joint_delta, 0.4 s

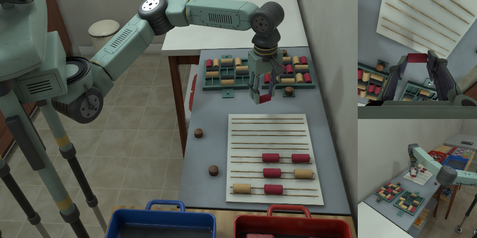R joints -38 108 84 88 72 96 35, 766 -75 96, 0 0 -100, -100 -7 0, 44. Torso joints 619. Base. Camera 372 -874 795, 12 74 -66, 96 -25 -11

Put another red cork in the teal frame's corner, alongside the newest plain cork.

R430505513471501497414495 B500500500
